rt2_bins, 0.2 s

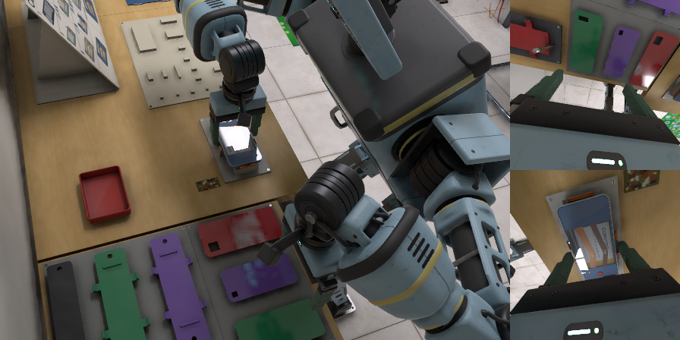R 359 -71 43, 0 0 -100, 100 0 0, 83. L 391 327 152, 0 0 -100, 0 -100 0, 110. Base. Camera 654 612 867, -29 -55 -79, -93 35 9

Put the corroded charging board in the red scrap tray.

0 130 130 135 128 128 128 62 128 128 128 128 128 128 0 128 128 128
